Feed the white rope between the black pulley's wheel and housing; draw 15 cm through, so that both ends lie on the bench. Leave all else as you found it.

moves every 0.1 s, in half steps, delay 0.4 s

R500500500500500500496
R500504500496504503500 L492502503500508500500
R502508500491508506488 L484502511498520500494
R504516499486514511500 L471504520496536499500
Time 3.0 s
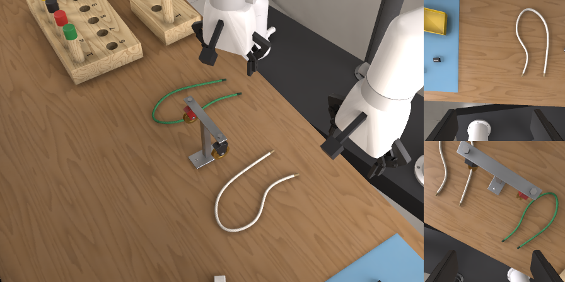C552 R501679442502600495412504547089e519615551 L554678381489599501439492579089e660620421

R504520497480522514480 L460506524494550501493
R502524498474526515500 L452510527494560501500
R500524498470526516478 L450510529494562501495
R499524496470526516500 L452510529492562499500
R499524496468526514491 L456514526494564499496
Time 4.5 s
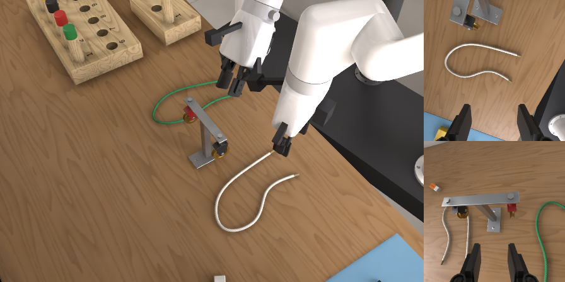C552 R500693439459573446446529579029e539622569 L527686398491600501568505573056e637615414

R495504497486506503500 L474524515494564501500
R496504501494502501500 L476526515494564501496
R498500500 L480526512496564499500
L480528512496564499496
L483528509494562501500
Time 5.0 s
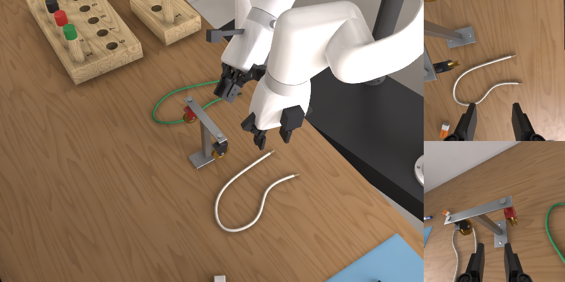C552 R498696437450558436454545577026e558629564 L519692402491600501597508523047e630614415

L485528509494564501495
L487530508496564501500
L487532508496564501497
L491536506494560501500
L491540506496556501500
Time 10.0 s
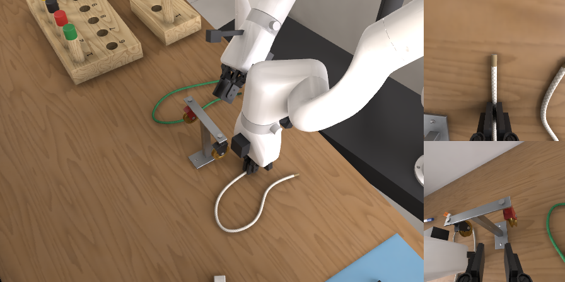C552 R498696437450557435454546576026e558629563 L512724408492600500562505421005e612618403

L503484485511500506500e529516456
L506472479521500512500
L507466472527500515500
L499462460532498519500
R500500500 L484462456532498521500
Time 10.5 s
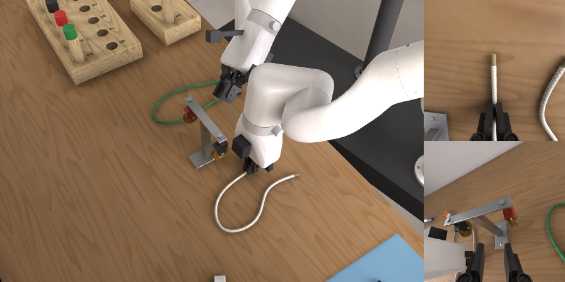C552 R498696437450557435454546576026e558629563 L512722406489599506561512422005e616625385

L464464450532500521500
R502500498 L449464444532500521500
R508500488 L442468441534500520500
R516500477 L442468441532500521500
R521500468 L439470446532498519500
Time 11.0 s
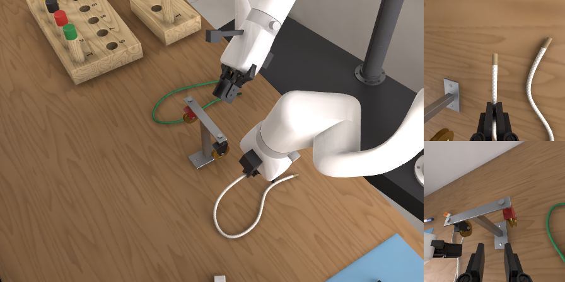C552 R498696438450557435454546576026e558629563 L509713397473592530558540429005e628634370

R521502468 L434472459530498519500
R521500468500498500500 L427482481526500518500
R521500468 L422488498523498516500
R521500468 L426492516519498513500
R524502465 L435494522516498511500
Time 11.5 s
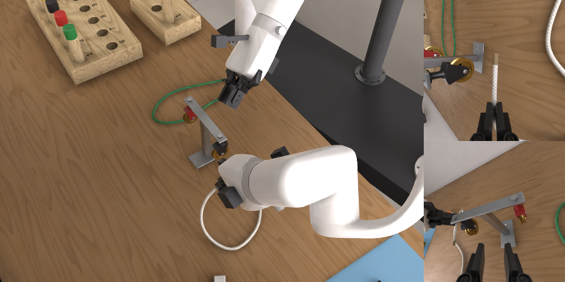C552 R501696432450557435454545576026e559628558 L493704383459574554549568445005e624652356

R519500470 L456494528
R517498472 L478496533
R511498484 L492492524500498502500
L498498513500500502500
hold
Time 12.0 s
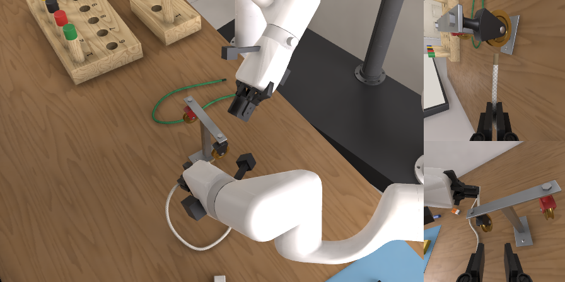C552 R507696423450557435453545576026e561628551 L476703387452560565542580457005e611663353

hold
hold
hold
R494508481 L502500500502506498500
R487514462 L504500497503510495500
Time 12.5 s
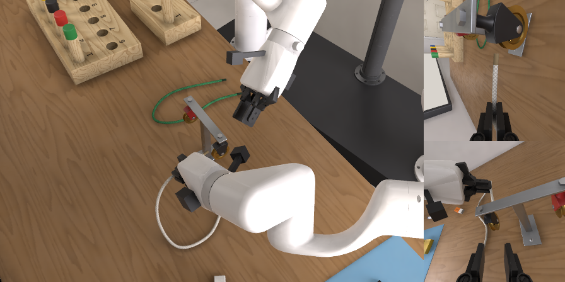C552 R508696421450557435453545576026e561628549 L475702390451559565541581457005e611663353

R480514459 L504500497505510495500
R478508471 L507498503505508495500
R478508478 L512498510
R476508482 L516498509
R486504490 L519498513500502500500
R493500497 L517498513500504500500
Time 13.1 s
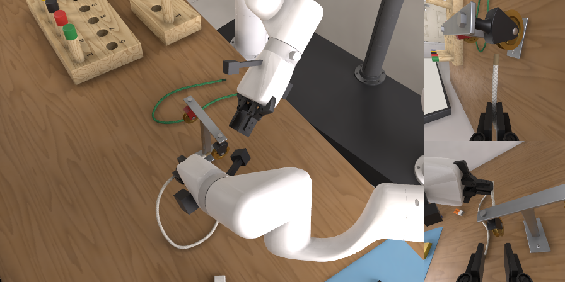C552 R505698414450557435453545576026e562628539 L476702390457558569541581457005e609665354

L519498517
L522498518500504500500
L526498520500504500500
L529500523500506500500
L528500521500506500500
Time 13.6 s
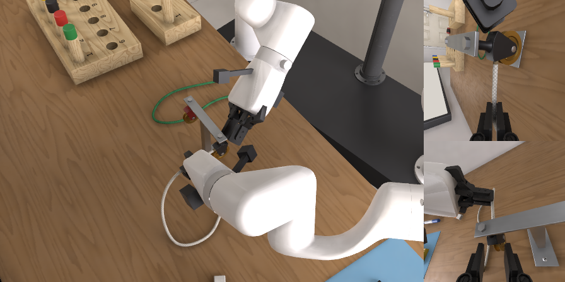C552 R501700411450557435453545576026e561628535 L481701393459558570540581456005e612664353

L524500520
L515498514
L505498505500502500500
hold
hold
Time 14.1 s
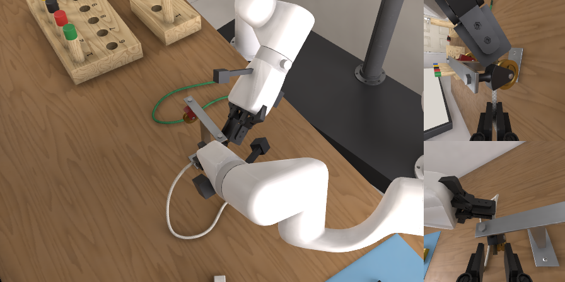C552 R501699411450557435453545576026e561628535 L487701398462558572538581455005e617663352

hold
hold
R500500500500500500474
hold
hold
hold
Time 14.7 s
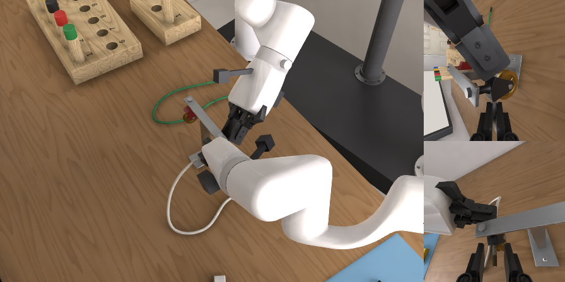C552 R501699411450557435453545576026e561628535 L488701399463558572538581454005e617663352

hold
hold
L500500500500500500521
hold
hold
hold
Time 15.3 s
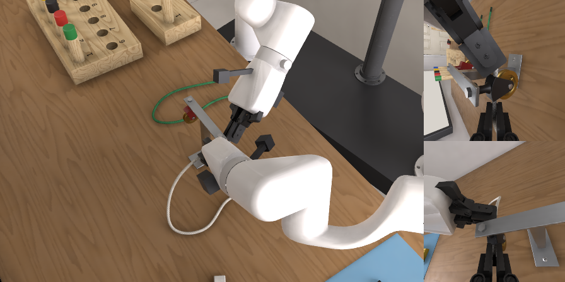C552 R501699411450557435453545576004e561628535 L488701399463558572538581454005e617663352

R502502502 L502498498500500500503
R518506511505498505500 L505488483
R537510522510496508500 L510476466500498500504
R550516529515496514500e502500542 L516462452
R553520533519496515500e498498543 L521456447500498500505
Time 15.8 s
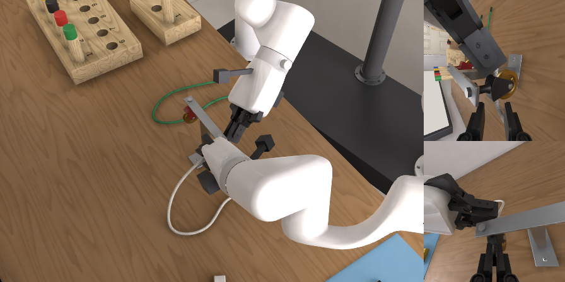C552 R501699411450557435453545576004e561628535 L488701399463558572538581454028e617663352

R554528531522494518500e498500535 L527446446500494500500
R552534529524492518500 L533444445500488500505
R547542526524492520500 L534438451500486500500
R543544523526492522500 L532442455500488500500
R534544518524492520500 L528454464500490500500
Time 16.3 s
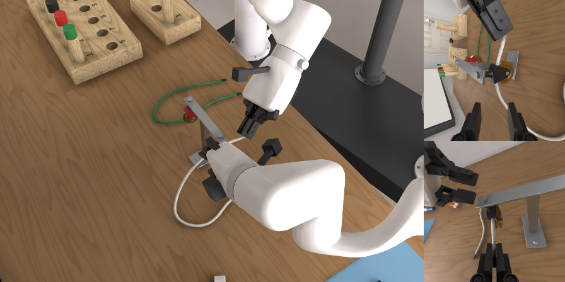C552 R512703418447560440446532578004e562628544 L492692389461558571538581455038e623660352

R525538514517494515500 L521468472500492498500
R512534508510496508500 L510482488
R507532503 L503492495500500500503
R498532500502500500500 L500502498502500500503
R498530498
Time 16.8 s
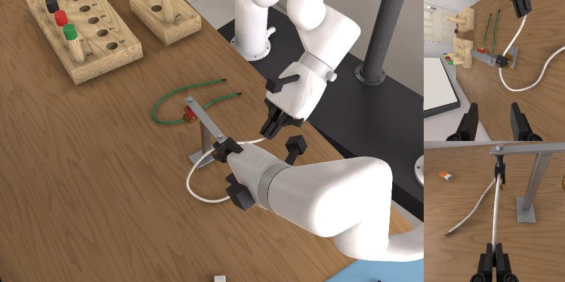C552 R523714424440561448437504578004e563629545 L500679377453558566543581460043e634655354

R498520498 L500500500500500500500
hold
hold
hold
hold
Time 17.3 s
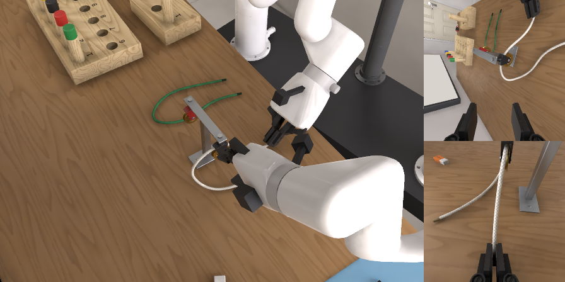C552 R524722424439561450437500577004e567632541 L501677376453558566544581460046e634655354

hold
R500500500500500500519
hold
hold
hold
R505490503500500500506
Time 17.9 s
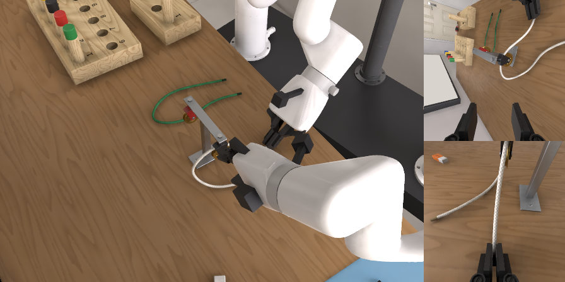C552 R524723424439562450436500577006e567632541 L501677376453559566544580460046e634655354

R511468506
R516446507500500500507
R509428504
R503418504500500502506
R498412500
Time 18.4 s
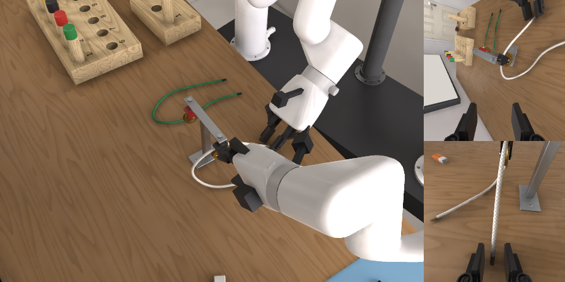C552 R524721424439562450436500577030e565631543 L501677376453559566544580460046e634655354

R498418498500502500503
R497434496
R498458498
R500480498
hold
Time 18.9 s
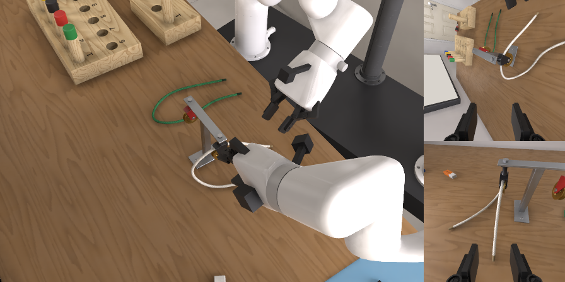C552 R526701425440561449436500577044e556625553 L501677376453559566544580460046e634655354

hold
hold
hold
hold
hold
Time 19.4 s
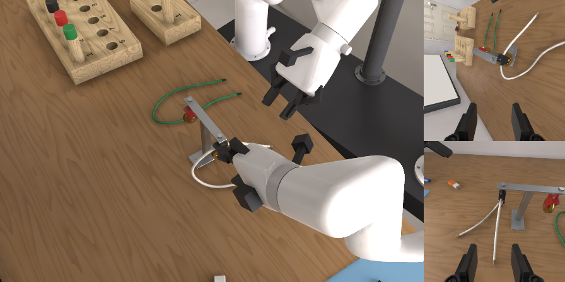C552 R525694425439562450436500577045e555625555 L501677376453559566544580460046e634655354

hold
hold
hold
hold
hold
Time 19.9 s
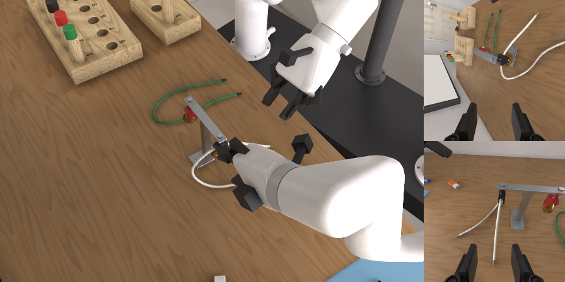C552 R525694425439562450437500577045e555625555 L501677376453559566544580460046e634655354

hold
hold
hold
hold
hold
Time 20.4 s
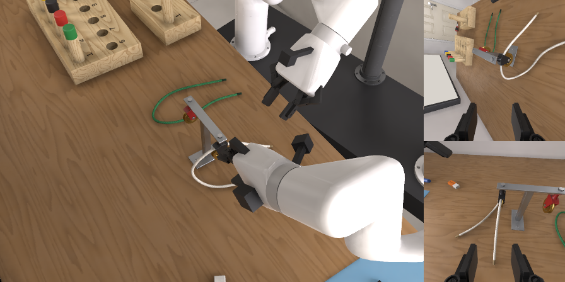C552 R525694425439561450437500577045e555625555 L501677376453559566544580460046e634655354

done
